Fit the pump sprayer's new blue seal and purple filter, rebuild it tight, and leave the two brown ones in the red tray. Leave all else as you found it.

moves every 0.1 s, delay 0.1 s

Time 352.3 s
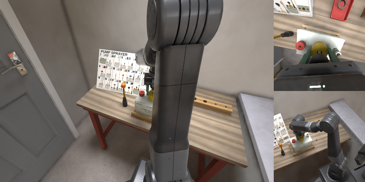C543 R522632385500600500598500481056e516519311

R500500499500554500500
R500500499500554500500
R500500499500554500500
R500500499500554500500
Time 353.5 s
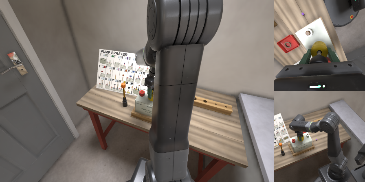C543 R522632385500600500426500432057e516519311

R500500498500504500490
hold
hold
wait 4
R500500498500503500517
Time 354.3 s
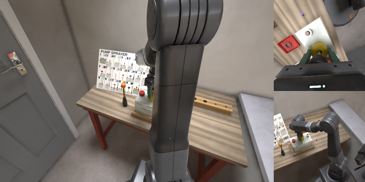C543 R522632385500600500426500433057e516519311

hold
R501499499500501500500
hold
hold
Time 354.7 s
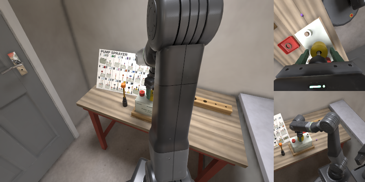C543 R522633385500600500424500434074e516519311

hold
R500490500
R500478500500499500500
R500467499500490500500
R500461499500481500500
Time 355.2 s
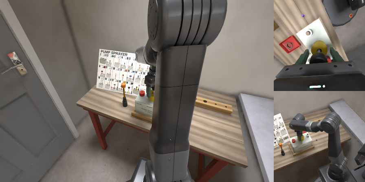C543 R522628385500600500425500434074e517518308

R501464499500474500500
R501471499500470500460
R502474499500469500460
R504475498499468500460
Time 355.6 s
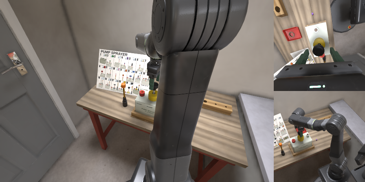C543 R522613385500600500454500411074e518517301

R508476496499468500500
R512480494500469500500
R517491492500469500476
R520503491500468500500
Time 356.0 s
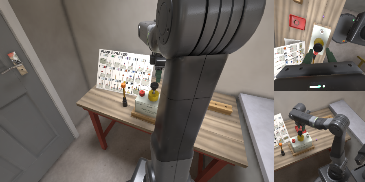C543 R525603384500600500501500400034e519516296

R519513492500468500500
R517517493500468500500
R514520494500468500500
R511522494500468500500
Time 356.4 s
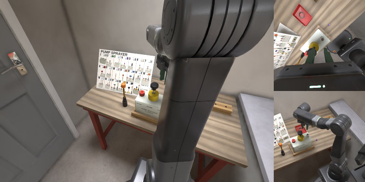C543 R533607381500600500548500412031e521515295

R508524495500469500500
R507526497500470500500
R505531498500474500500
R503534498500480499500
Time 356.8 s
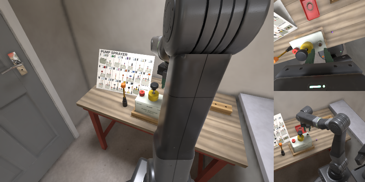C543 R537618379499600500583500444031e521516299

R502526498500489499500
R500514499
R500506499
R500504499
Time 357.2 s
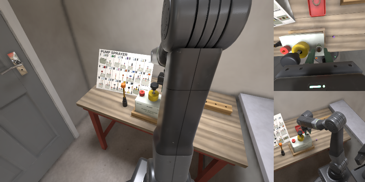C543 R538629378500600500592500461031e521517304

hold
R500501500
hold
hold
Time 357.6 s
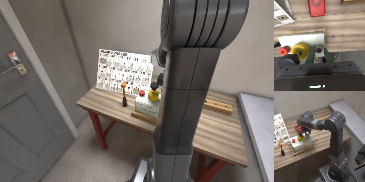C543 R538630379500600500592500461031e521518305

hold
R499500499
R499500499500500501470
hold
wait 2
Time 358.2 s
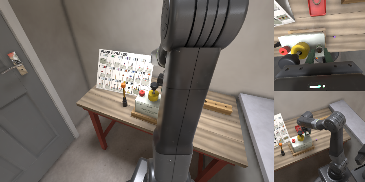C543 R538631378499600500592500461029e521518305

hold
hold
R500498500
R500491499
R500484500
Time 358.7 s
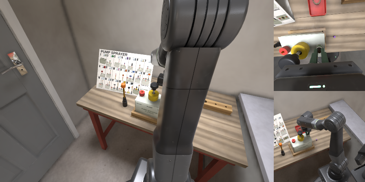C543 R538630379499600500592500461011e521518305

R504485507
R508492516
R513507528
R518519537
